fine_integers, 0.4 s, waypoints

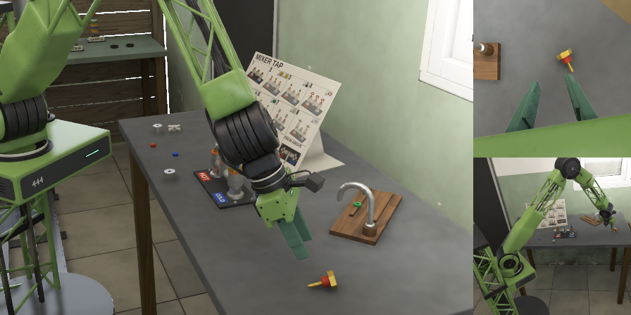R 917 -137 54, 42 17 -89, 26 -96 -6, 45. Base. Camera 1212 -977 616, -42 81 -40, 89 46 0
91653,-13673,5400,-29256,-3727,-6760,4534,0,0,0

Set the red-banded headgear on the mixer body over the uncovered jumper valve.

95567,-16576,4209,-28237,-7454,-7568,4534,-7,9,1
